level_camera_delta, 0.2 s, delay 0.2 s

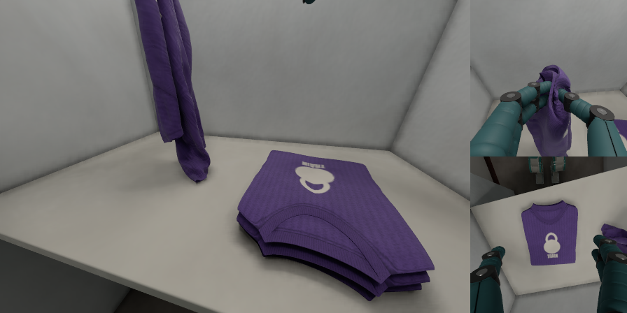R 150 -101 204, 0 100 1, -91 0 42, 126, tips 0 -75 146, 12 74 147, -12 74 147. L -206 -249 478, 38 38 85, 91 -1 -40, 4, tips 0 18 144, 12 -2 145, -12 -3 146. Base. Head 25 25. Camera 269, 0 42 91, 100 0 0

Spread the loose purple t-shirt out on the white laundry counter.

R500500500 L509432488512498495496t500469484i500522487m500523486 B500500500
